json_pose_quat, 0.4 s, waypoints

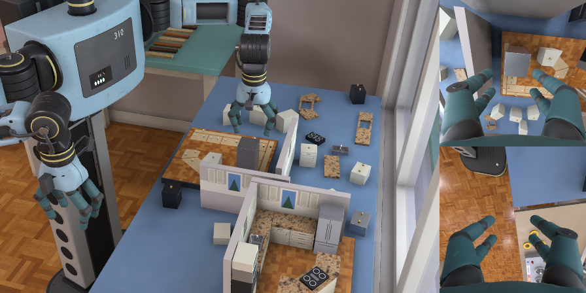R 327 -351 227, 0 0 -100, 99 16 0, 56, tips 19 -36 131, 19 36 131, -19 36 131, -19 -36 131. L 440 160 182, 0 3 -100, -93 -37 -1, 60, tips 19 38 131, 19 -38 131, -19 -38 131, -19 38 131. Base. Camera 950 -786 894, -44 68 -59, 84 54 0
{"right": {"position": [0.327, -0.351, 0.227], "rotation": [0.001, -0.647, -0.763, -0.001], "gripper": 0.056, "thumb": [0.019, -0.036, 0.131], "index": [0.019, 0.036, 0.131], "middle": [-0.019, 0.036, 0.131], "ring": [-0.019, -0.036, 0.131]}, "left": {"position": [0.440, 0.160, 0.182], "rotation": [0.013, -0.826, 0.563, 0.007], "gripper": 0.060, "thumb": [0.019, 0.038, 0.131], "index": [0.019, -0.038, 0.131], "middle": [-0.019, -0.038, 0.131], "ring": [-0.019, 0.038, 0.131]}, "base": [0.000, 0.000, 0.000]}

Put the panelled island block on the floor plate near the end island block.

{"right": {"rotation": [0.001, -0.647, -0.763, -0.002], "index": [0.019, 0.035, 0.130], "ring": [-0.019, -0.038, 0.131]}, "left": {"position": [0.411, 0.251, 0.185], "rotation": [0.033, -0.958, 0.254, 0.128], "gripper": 0.061, "thumb": [0.019, 0.039, 0.131], "ring": [-0.019, 0.039, 0.131]}}
